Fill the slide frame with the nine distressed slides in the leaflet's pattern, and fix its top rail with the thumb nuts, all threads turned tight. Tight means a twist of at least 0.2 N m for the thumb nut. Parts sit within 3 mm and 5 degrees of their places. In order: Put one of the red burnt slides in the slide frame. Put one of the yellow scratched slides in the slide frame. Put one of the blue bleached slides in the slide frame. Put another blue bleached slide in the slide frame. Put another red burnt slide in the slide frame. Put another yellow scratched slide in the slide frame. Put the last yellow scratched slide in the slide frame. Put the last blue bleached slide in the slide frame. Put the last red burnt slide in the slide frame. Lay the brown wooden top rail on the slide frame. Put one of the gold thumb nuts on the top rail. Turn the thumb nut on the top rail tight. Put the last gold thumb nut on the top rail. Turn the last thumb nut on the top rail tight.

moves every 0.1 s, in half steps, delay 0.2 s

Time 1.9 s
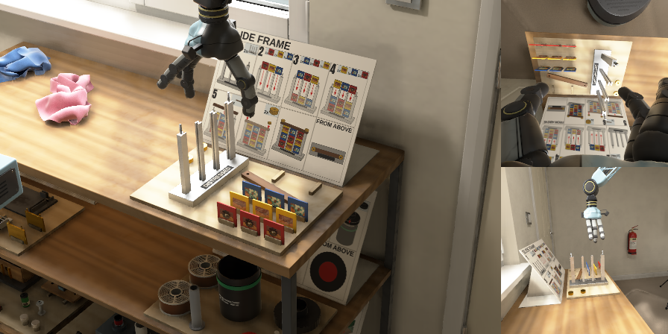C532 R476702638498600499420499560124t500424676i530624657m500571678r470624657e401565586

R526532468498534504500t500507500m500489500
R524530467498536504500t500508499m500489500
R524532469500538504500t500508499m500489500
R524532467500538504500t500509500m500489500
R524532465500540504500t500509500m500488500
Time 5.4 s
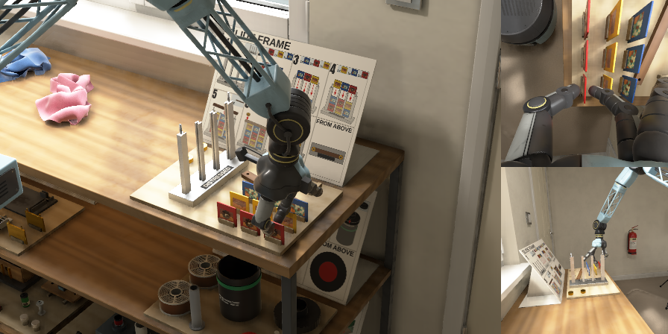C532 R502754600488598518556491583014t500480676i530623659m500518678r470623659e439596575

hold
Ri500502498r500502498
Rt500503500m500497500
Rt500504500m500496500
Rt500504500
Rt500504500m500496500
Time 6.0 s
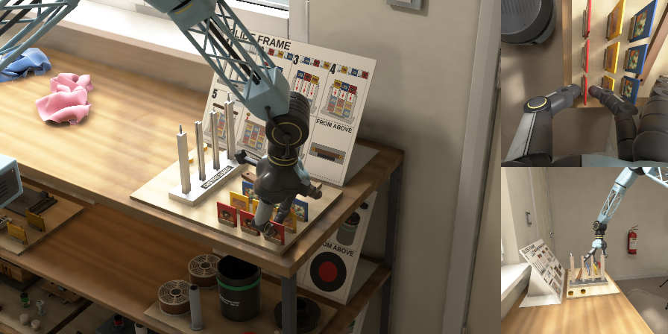C532 R502754599488598518556491583010t500482676i530622660m500516678r470622660e439596575

Rt500504500m500496500
Rt500504500m500496500
Rt500504500m500496500
Rt500504500m500496500
Rt500502499i500502498m500496498r500502498
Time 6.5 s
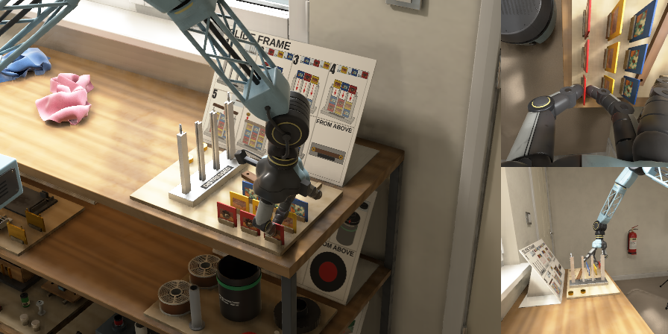C532 R502754599488598518556491583001t500487676i530622660m500511678r470622660e439596575

Rt500505497i500499501m500491495r500499501
Rt500508496i500495504m500486493r500495504
Ri500492506r500492506
R500488500i500491507r500491506
R500468500500498500500i500492506r500492506
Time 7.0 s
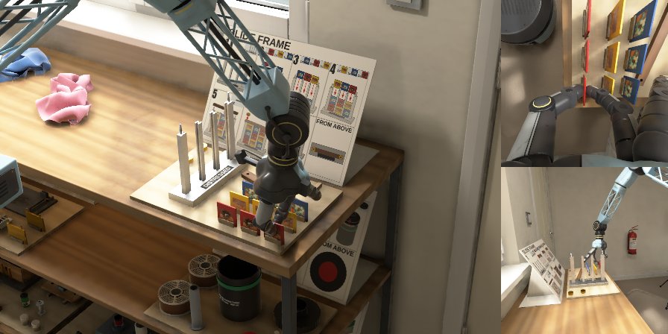C532 R502754599488598518556491583000t500488675i530616664m500509677r470616664e439596575

R498442502500490500500i500492505r500492505
R496422506500478500500i500497502r500492505
R489410513500466500500i500497502r500495503
R481404523500458502500i500496502r500494503
R470408536498450502500i500497502
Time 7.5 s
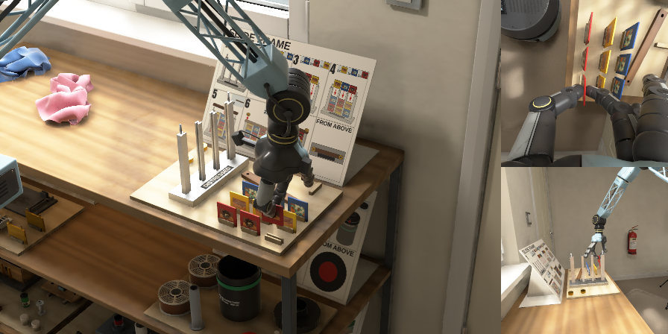C532 R501738601486598516542491590000t500488675i530608670m500509677r470605672e431587575

R463416546498446502500
R452426557500442502500i500497501r500496502
R446436563500438502500i500499500r500496502
R440448568500436502500i500499500r500496502
R437458574500436502500i500496502r500497501
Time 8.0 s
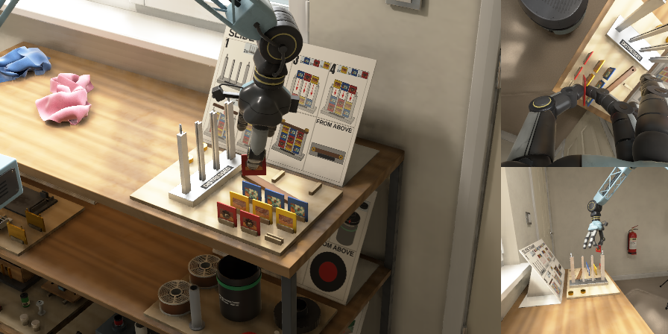C532 R490716613480598507492491599000t500488675i530602673m500509677r470598675e418576580

R433466578498438502500
R433472580498440500500
R431478580500444500500i500497501
R431480578500448502500
R433484572500456502500i500497501
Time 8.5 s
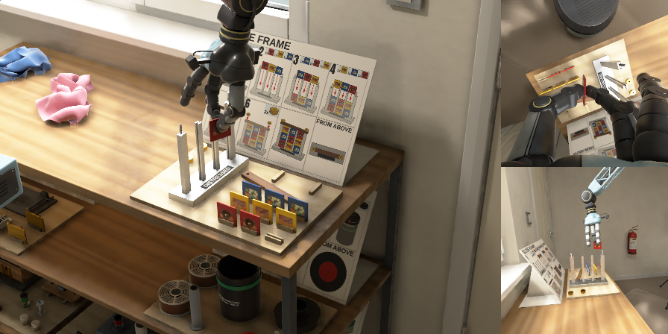C532 R472707634480598494439492579000t500488675i530598675m500509677r470595676e408570587

R440490568500466502500
R457502549500476500500
R476520527500486500500
R491524509
R498516502
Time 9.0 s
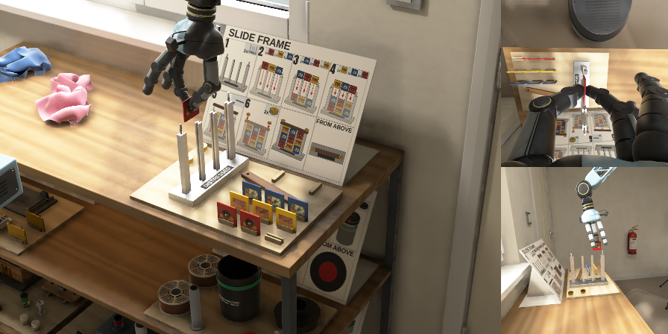C532 R459706648482598488418492557000t500488675i530596676m500509677r470595676e405568593

hold
R500500500502500500500
hold
hold
hold
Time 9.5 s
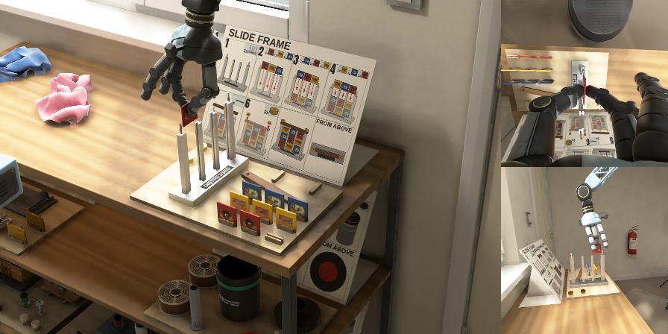C532 R459709649482598489418492557000t500488675i530596676m500509677r470595676e406569594

R498504500498500498500
R498508500
R498514502
R500518500
R500522500
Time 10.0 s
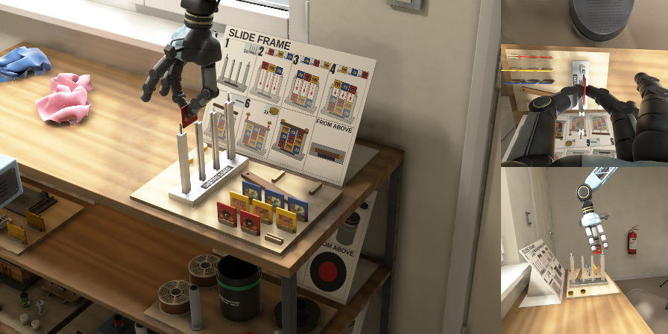C532 R459710649483598488418493557000t500488675i530596676m500509677r470595676e406570594

R498526500
R500538500
R500552498
R500566498
R500574500500500498500
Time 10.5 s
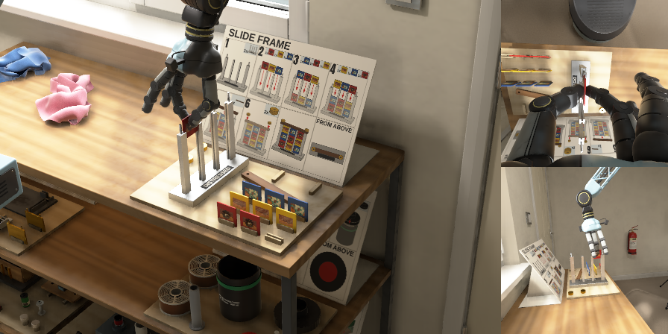C532 R459720649483598488418493557000t500488675i530596676m500509677r470595676e411573597

R500580500
R500578500
R500568500
R500556500
R500540498
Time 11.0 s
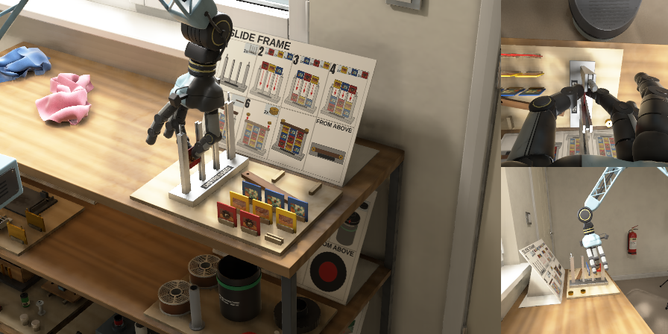C532 R459740649483598488418493557000t500488675i530596676m500509677r470595676e422583602

R500528500e518516503
R500514500
hold
hold
Rt500506497m500491496
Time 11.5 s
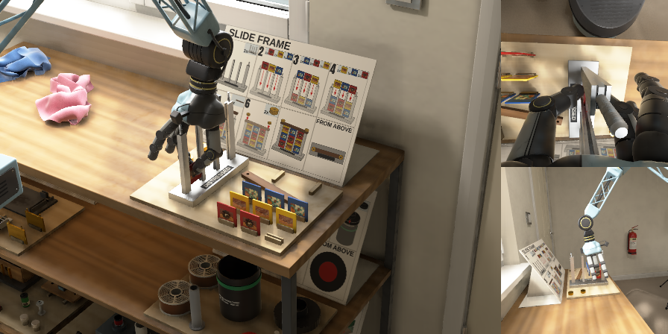C532 R459747649483598488418493557000t500488675i530596676m500509677r470595676e426587604

Rt500502499m500497499
Rt500499500m500501500
hold
Rt500499500
Rt500499500m500501500
Rt500497500m500503500
Rt500494500i500510495m500506500r500510495
Ri500519489r500517491
Ri500519488r500517490
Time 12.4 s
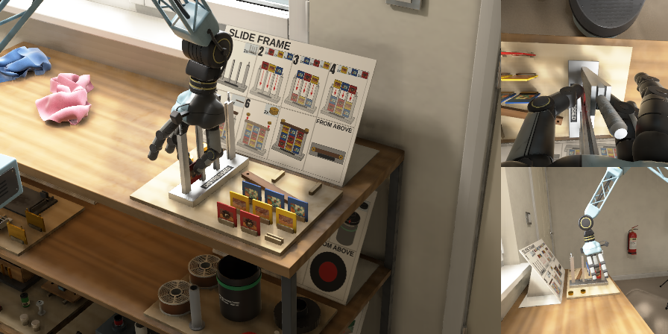C532 R459747649483598488418493557004t500485675i530596676m500513678r470595676e426586603

R500496500i500516489r500516489
R500478500i500512491r500514490
R498456500i500508494r500510492
R498432500i500505496r500506495
R500414500m500501500
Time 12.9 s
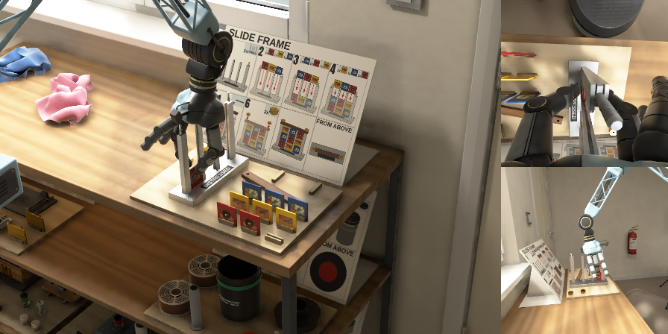C532 R459743649483598488418493557013t500481675i530621660m500517678r470620661e423584602

R502404500
R502404496500504502500
R521424483500514500500
R544452467502526500500
R565490450504540498500
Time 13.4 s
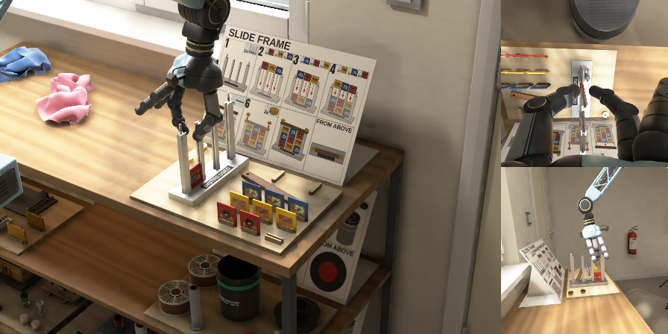C532 R459720648484598489419493559014t500480675i530625657m500518678r470624657e411572595

R576518441504550496500
R576528439504558496500
R574528442504562494500
R570526442504562492500
R567524446505562490500
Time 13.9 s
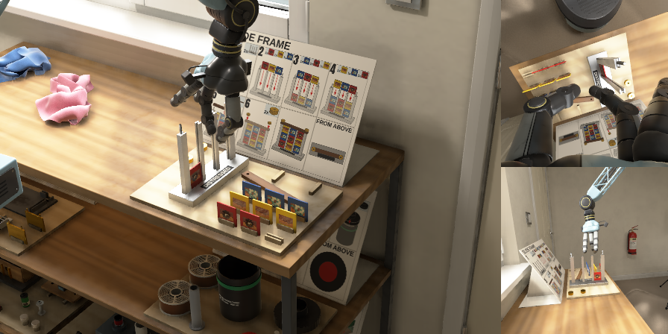C532 R477720634484599499452493588014t500480675i530625657m500518678r470624657e417575588

R565524446503562490500
R565528446501562490500
R565534448501562490500
R563542450501562490500
R557560453498558492500
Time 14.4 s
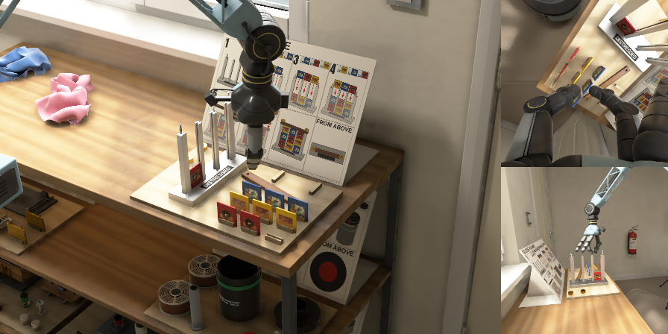C532 R496728620494599508509492599014t500480675i530625657m500518678r470624657e422580585

R548574463498550492500
R529582478498538492500
R513578489498524494500
R502562498498512496500
R500542502
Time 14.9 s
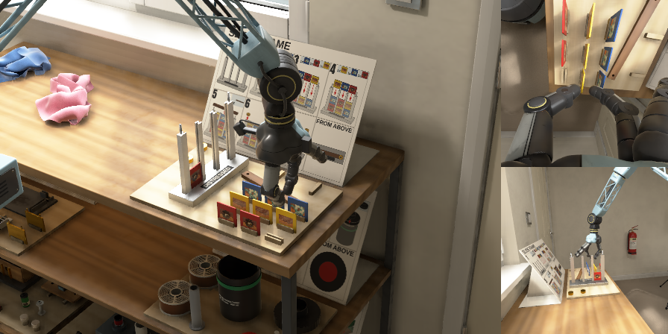C532 R508746610503600508552491585014t500480675i530625657m500518678r470624657e433590589

R498520502
R498506502
hold
hold
Rm500499500
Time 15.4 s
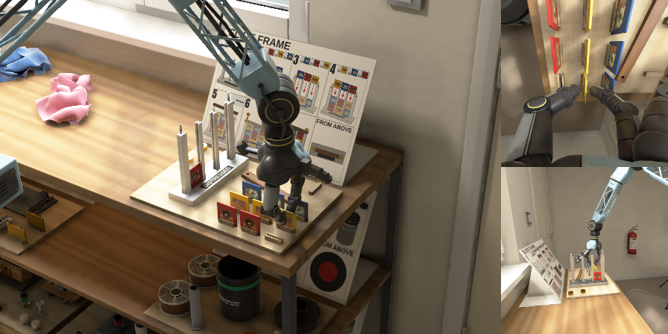C532 R508754610505600508555491583014t500480675i530625657m500518678r470624657e436593590

Rt500504500m500496500
hold
Rm500496500
Rt500504500m500496500
Rm500496500
Rt500504500m500496500
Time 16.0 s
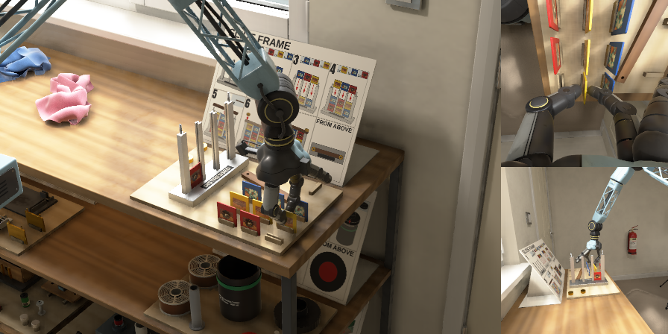C532 R508754610505600508555491583006t500484675i530625657m500514678r470624657e436593590

Rt500504500m500496500
Rm500499500
Rt500501499m500495498r500499501
Rt500504497i500496503m500490495r500494505
Rt500507496i500492507m500485493r500493506
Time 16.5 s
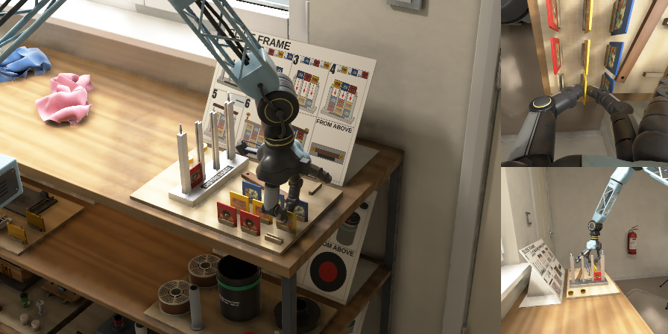C532 R508754610505600508555491583000t500488676i530625657m500511678r470624657e436593590

R500496500m500487494r500492506
R498480500t500508497i500492506r500492506
R498460500500496500500i500492506r500492506
R496436504500484500500i500492506r500492505
R493418510500474500500i500492505r500492505
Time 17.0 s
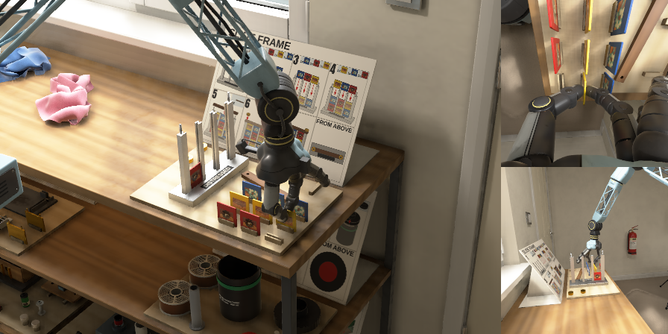C532 R508751610505600508554491583000t500488675i530615665m500509677r470614665e433591589

R485408517500464500500i500495503r500492505
R476408529498454502500r500492505
R465414540498448502500i500496502r500492504
R459424550500444502500i500495503r500495502
R450434559500440500500i500495503r500497501
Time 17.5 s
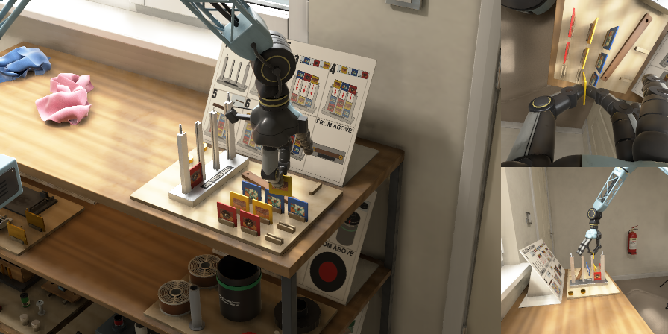C532 R504729615503600508525492597000t500488675i530606671m500509677r470602673e421578585

R444446567500438500500i500496502r500496501
R439458572500436502500
R439466574500436502500
R437472574500440502500i500498501
R435474576500442502500
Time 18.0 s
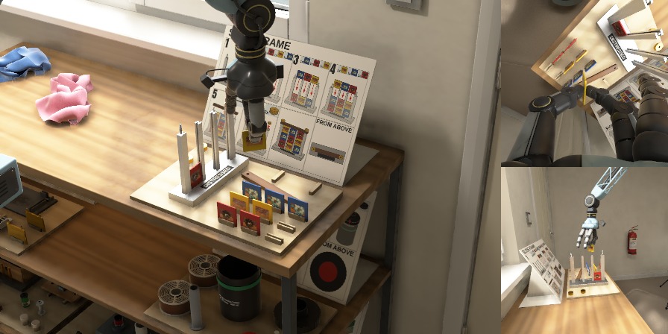C532 R490713632498600508467492594000t500488675i530599675m500509677r470594676e411571585

R435474578500446500500
R435478576500450502500
R440484570500458502500
R448492561500470502500
R466508538502482500500
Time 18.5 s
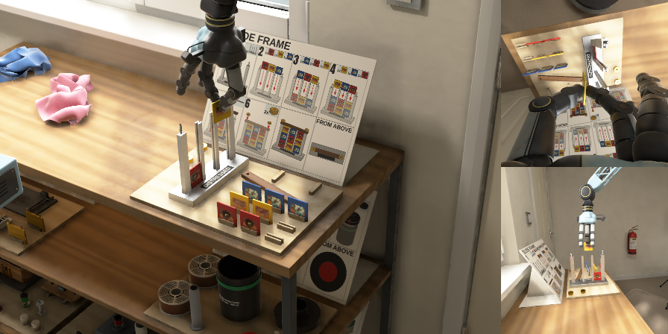C532 R472706652494600505425492566000t500488675i530598675m500509677r470594676e405568589

R485522519502490500500
R498520506
R500510502
R498502500
hold
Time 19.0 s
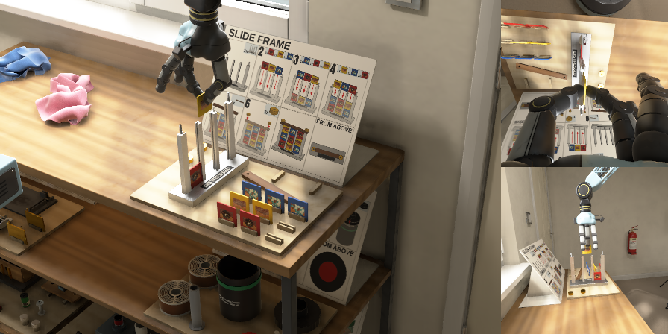C532 R466709660493600505417492556000t500488675i530598675m500509677r470594676e406569592

hold
R502504500
R500508500500500502500
R500510500
R500512500
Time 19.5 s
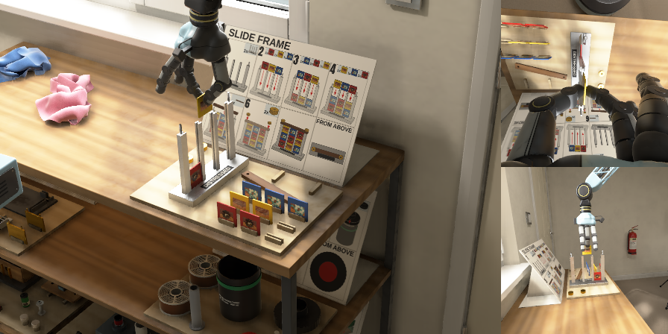C532 R466710660493600505417491556000t500488675i530598675m500509677r470594676e407570592

R500516500
R500524500
R500536500
R500548500
R500562500
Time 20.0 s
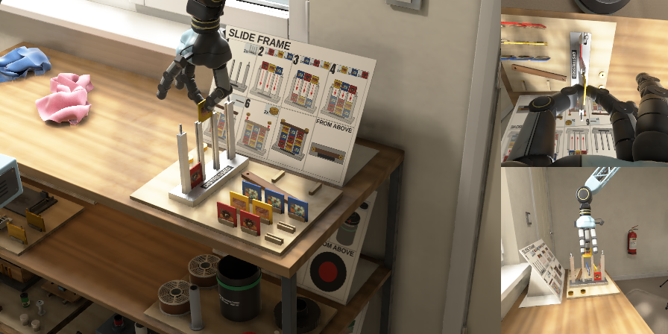C532 R466715660492600505418491556000t500488675i530598675m500509677r470594676e411572593

R500572500
R500576500
R500574500
R500564498
R500552500
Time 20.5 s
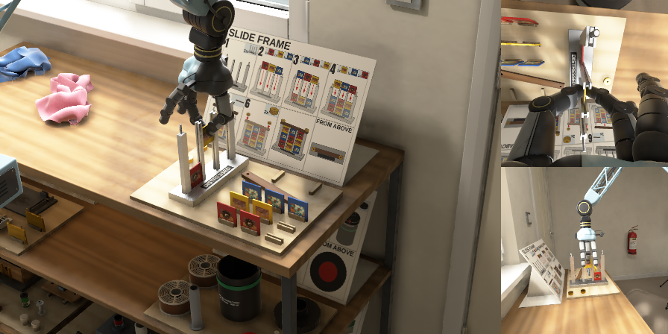C532 R466733660492600505418490556000t500488675i530598675m500509677r470594676e421581598

R500538500
R500526498
R500514500
hold
R500498500498500500500
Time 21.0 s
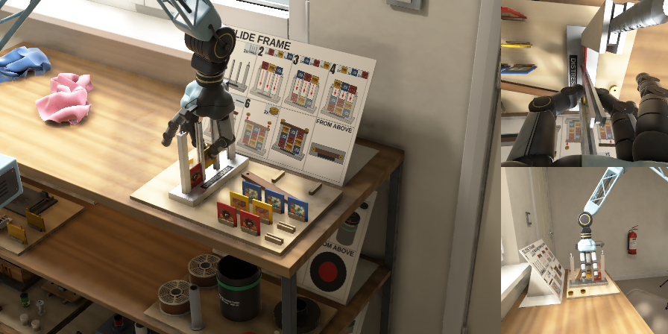C532 R466745660492600505418490556000t500488675i530598675m500509677r470594676e426586601

hold
hold
Rt500506498i500499500m500491497
R500500500t500502499m500497499
Rt500499500i500501500m500500499
Ri500501500m500500499
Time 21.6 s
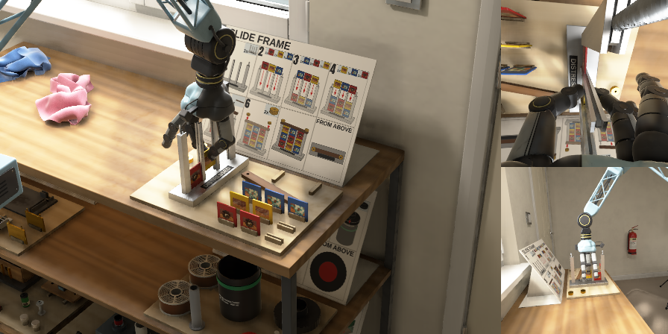C532 R466745660492600504418491556000t500488675i530597675m500510678r470594676e426585601

Rt500499500m500500499
Rt500499500m500501500
Rt500496500i500503498m500504500r500504498
Rt500493500i500511494m500507500r500512494
Rt500495500i500515491m500505500r500516491
Ri500515490m500503501r500520488
R500496500t500498501i500511492
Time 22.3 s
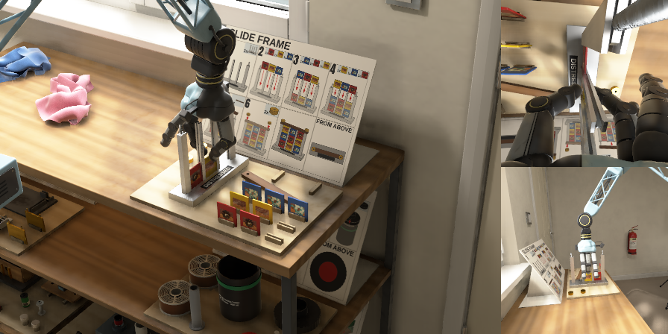C532 R466745660492600504418491556011t500482675i530608670m500517677r470604671e426585601

R500478500i500511491r500510493
R500456500i500508493r500508494
R498432500i500506495
R498416500r500504497
R500404500
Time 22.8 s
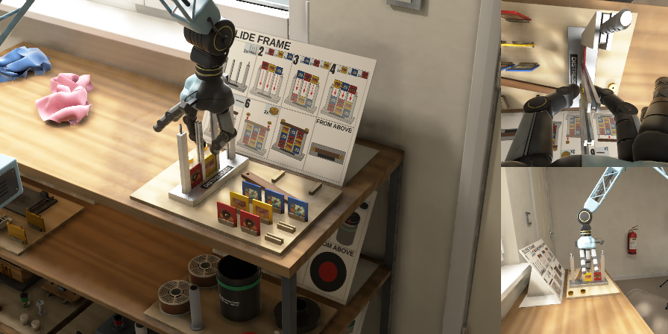C532 R466736660492600504418491556014t500480676i530623658m500518678r470623658e421581599

R504404496500502500500
R521420481502516500500
R542446465504530498500
R561486448504542498500
R572518440504552496500
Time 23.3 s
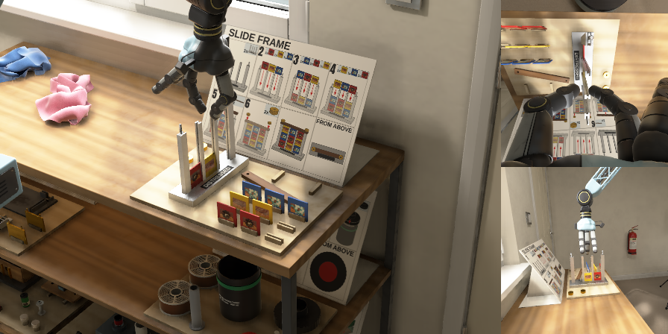C532 R471714656494600507424491565014t500480676i530625657m500518678r470625657e409571591

R574532440504558494500
R570532440504562492500
R568532442503562490500
R566532444501562490500
R565532448501562490500
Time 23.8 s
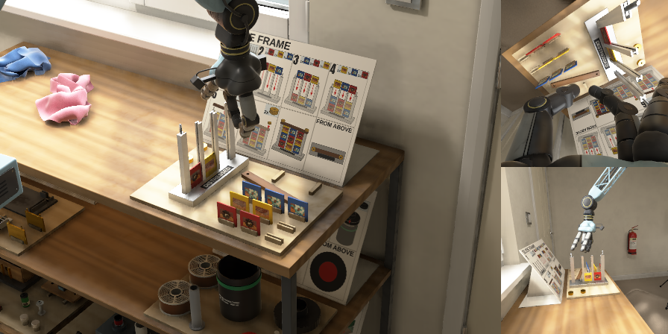C532 R490721640504599511468491594014t500480676i530625657m500518678r470624657e414573590

R565532448501562490500
R565540448499562490500
R563550448499560490500
R555566455496556492500
R544578465496550492500
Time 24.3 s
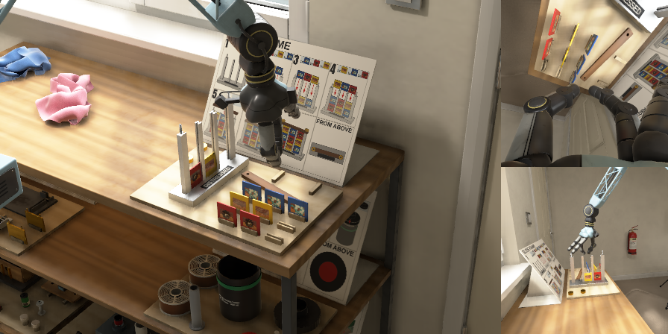C532 R508731626517599505525491596014t500480676i530625657m500518678r470624657e420580597

R529582482496536492500
R513578491496524494500
R502562498
R500544502
R500520500
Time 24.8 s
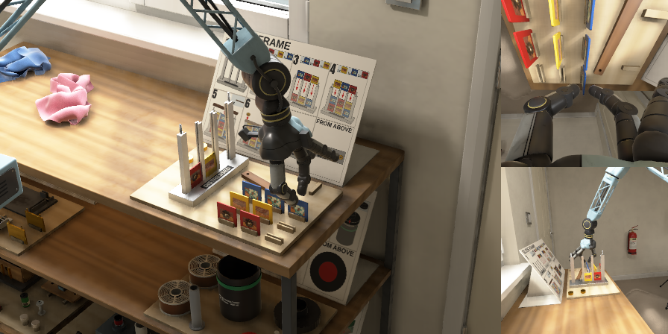C532 R515751620521598497553492584014t500480676i530625657m500518678r470624657e430592609

R498506500
hold
hold
Rt500502500m500498500
Rt500506500m500495500
